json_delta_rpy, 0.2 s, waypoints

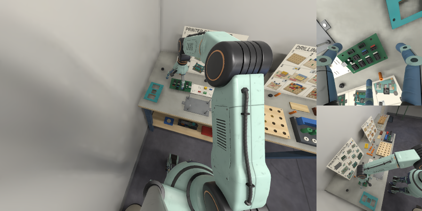R 563 234 80, 0 0 -100, 84 54 0, 137, tips 0 -77 146, 66 38 147, -66 38 147. Base. Camera 33 227 669, 44 13 -89, 28 -96 0

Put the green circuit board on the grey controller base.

{"arm": {"position": {"x": -0.5, "y": -0.2, "z": -0.4}, "rotation": {"roll": 0.1, "pitch": -0.1, "yaw": 0.0}, "thumb": {"thumb_x": 0.0, "thumb_y": 0.8, "thumb_z": 0.2}, "index": {"index_x": 0.7, "index_y": 0.1, "index_z": 0.4}, "middle": {"middle_x": -0.7, "middle_y": 0.2, "middle_z": 0.4}}, "base": {"forward": 0.0, "left": -0.1, "turn_left": 0.0}}
